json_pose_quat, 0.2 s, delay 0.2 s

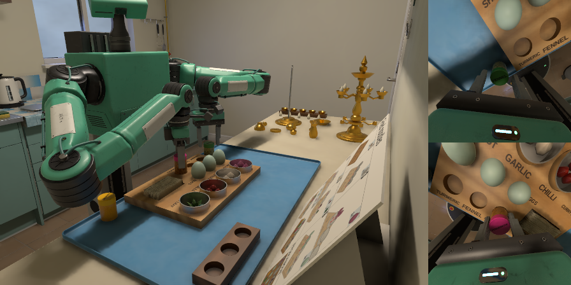R 391 -112 63, 0 0 -100, 70 -71 0, 40. L 373 88 63, 0 0 -100, -71 -71 0, 57. Camera 908 -772 401, -49 82 -32, 86 51 -1
{"right": {"position": [0.391, -0.112, 0.063], "rotation": [0.000, 0.925, 0.380, -0.001], "gripper": 0.040}, "left": {"position": [0.373, 0.088, 0.063], "rotation": [0.000, 0.924, -0.383, 0.000], "gripper": 0.057}}

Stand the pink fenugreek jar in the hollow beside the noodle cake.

{"right": {"position": [0.391, -0.112, 0.050], "gripper": 0.035}, "left": {"position": [0.373, 0.088, 0.042], "rotation": [0.000, 0.924, -0.383, 0.001]}}
